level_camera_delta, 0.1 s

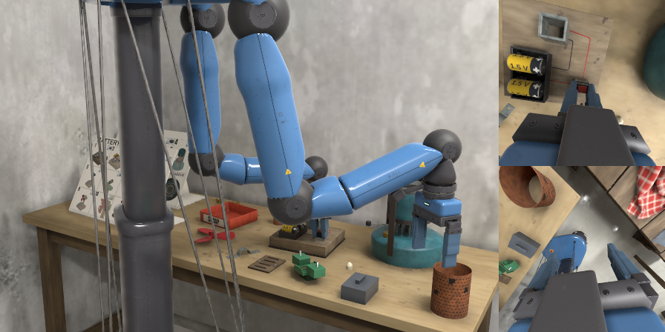R 388 456 1117, 0 100 0, 31 0 -95, 94. L 218 606 1632, 13 96 25, 88 0 -47, 20. Base. Camera 666, 0 24 97, 100 0 0

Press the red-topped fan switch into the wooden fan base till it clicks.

R502501502500500500500 L500504500500500500480 B500500500
